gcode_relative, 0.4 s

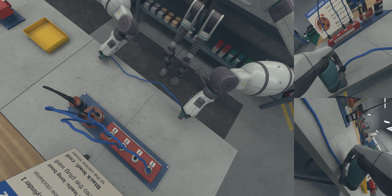R 706 -284 11, 1 -59 -81, 100 3 0, 3, tips 24 41 133, 27 72 135, 9 56 78. L 705 320 55, 0 1 -100, -100 -2 0, 5, tips 24 -40 133, 27 -75 135, 9 -56 78. Base. Camera 994 231 719, -31 -16 -94, -64 77 8

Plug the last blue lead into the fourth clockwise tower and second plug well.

T1 G91 G1 X-0.2 Y-0.1 Z0.3 A0.0 B0.0 C-0.5 S0.0
T2 G91 G1 X-0.1 Y-28.4 Z28.3 A-16.1 B-0.5 C-0.5 S0.0
